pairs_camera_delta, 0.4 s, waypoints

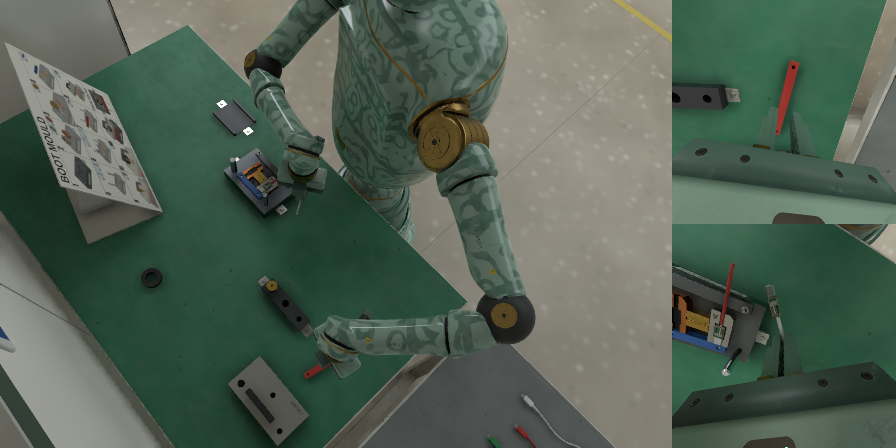R -88 -72 1223, -9 41 91, 98 21 0, 3. L -8 296 1072, -9 41 91, 53 79 -31, 18. Base. Camera 1162, 10 -42 -90

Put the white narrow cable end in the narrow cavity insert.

R: position x=-17 y=-27 z=-5 rotation rx=+3.0 ry=-12.7 rz=-27.8 grip=-3 | L: position x=+0 y=+0 z=+0 | base forward=+0 left=+0 turn_left=+0.0
